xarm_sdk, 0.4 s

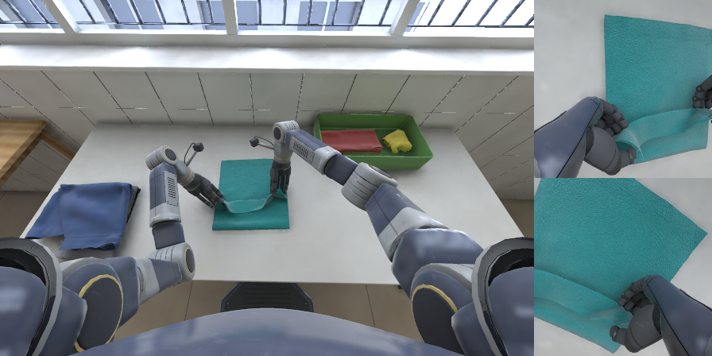R 447 -25 824, -86 11 -50, 50 -1 -86, 33, tips 15 23 124, 21 71 125, 4 71 125, -12 68 121, -28 70 110. L 413 168 834, -56 -70 -44, -52 -11 85, 33, tips 15 -23 124, 21 -71 125, 4 -70 125, -12 -70 121, -28 -71 109. Base. Head 0 58. Camera 103 0 1486, 53 0 -85, 0 -100 0
right.set_servo_cartesian([446.6, -25.4, 824.1, -120.2, -2.4, 84.4])
right.set_gripper_position(291)
right.move_thumb(14.9, 23.1, 124.3)
right.move_index(20.7, 71.1, 125.1)
right.move_middle(4.2, 70.9, 125.3)
right.move_ring(-12.2, 67.7, 121.3)
right.move_little(-27.9, 70.3, 109.6)
left.set_servo_cartesian([413.3, 168.5, 833.8, 117.3, -18.0, -47.5])
left.set_gripper_position(290)
left.move_thumb(14.8, -22.7, 124.1)
left.move_index(20.6, -70.8, 124.9)
left.move_middle(4.3, -70.0, 124.9)
left.move_ring(-12.3, -70.0, 121.4)
left.move_little(-28.0, -70.8, 109.5)
base.move(0.0, 0.0, 0.0)
head.move(0.0, 57.9)

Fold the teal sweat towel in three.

right.set_servo_cartesian([473.0, -26.3, 824.9, -123.1, -2.7, 84.8])
right.set_gripper_position(283)
right.move_thumb(14.8, 23.6, 124.3)
right.move_index(20.6, 70.5, 125.2)
right.move_middle(4.2, 70.2, 125.3)
right.move_ring(-12.2, 70.1, 121.1)
right.move_little(-27.3, 72.3, 109.5)
left.set_servo_cartesian([443.9, 177.5, 834.1, 120.3, -17.2, -53.1])
left.set_gripper_position(282)
left.move_thumb(15.1, -23.6, 124.2)
left.move_index(20.6, -69.7, 125.0)
left.move_middle(4.4, -70.8, 124.8)
left.move_ring(-12.1, -70.1, 121.3)
left.move_little(-27.7, -72.9, 109.1)
base.move(0.0, -0.2, 0.0)
